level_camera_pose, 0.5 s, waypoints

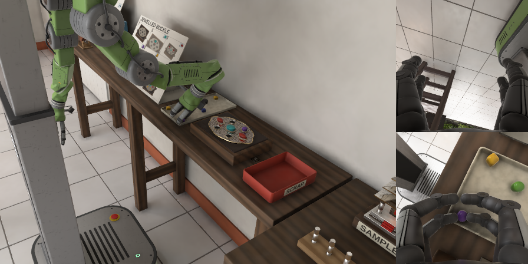R -55 680 1189, -46 86 24, 47 0 88, 2, tips 18 -11 128, 18 6 127, -18 15 131, -18 -15 131. L -651 886 1360, -33 94 -12, 72 17 -67, 126, tips 18 74 147, 18 -74 147, -18 -74 147, -18 74 147. Base. Camera 1478, 2 53 85, 100 -3 0
R486670547454586524547500588002t500500500i500500500m500500500r500500500 L337722590467594488572517433126t500500500i500500500m500500500r500500500 B500500500

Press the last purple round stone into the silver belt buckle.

R486664547454586524547500588001i500499500m500491495r500509496
